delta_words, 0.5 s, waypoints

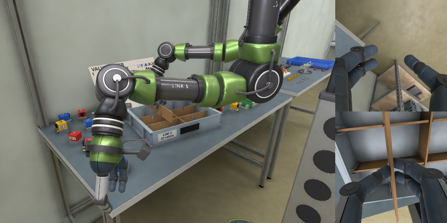R -40 383 933, 8 100 4, 85 -10 51, 0, tips 0 -6 144, 12 8 146, -12 8 146. L -116 361 360, 0 100 0, -11 0 -99, 40, tips 0 29 145, 12 -28 146, -12 -28 146. Base. Camera 512, 0 41 91, 100 -1 0

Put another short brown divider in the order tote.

R left 1 down 10 near 2 tipaway 3 cw 1 tipright 1 open 1t500523487i500480490m500480490 L right 0 open 1t500500500i500500500m500500500 B500500500
